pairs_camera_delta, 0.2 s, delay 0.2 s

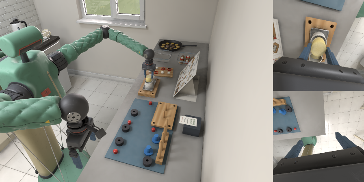R -182 217 698, 2 80 60, -21 59 -78, 110. L 105 -124 1640, 3 80 60, -94 -18 28, 49. Base. Camera 1900, -3 -80 -60

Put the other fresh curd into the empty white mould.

R: position x=+0 y=+0 z=+0 | L: position x=+1 y=+24 z=+17 grip=-1 | base forward=+0 left=+0 turn_left=+0.0
